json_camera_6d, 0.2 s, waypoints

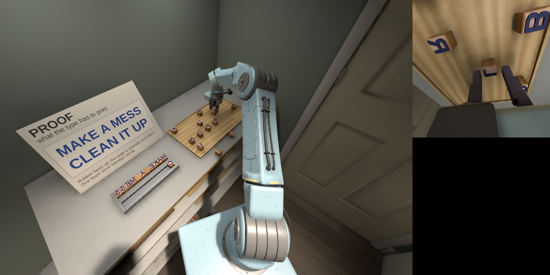R 56 -155 929, 0 66 75, -74 -50 44, 34. Head -18 49. Camera 645, 0 -66 -75
{"arm": {"position": [0.056, -0.155, 0.929], "rotation": [-0.670, 0.555, -0.493, -0.743, -0.502, 0.443], "gripper": 0.034}, "head": [-0.320, 0.851]}

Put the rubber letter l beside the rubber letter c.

{"arm": {"position": [0.055, -0.150, 0.937], "rotation": [-0.670, 0.556, -0.492, -0.742, -0.503, 0.442], "gripper": 0.034}, "head": [-0.319, 0.851]}
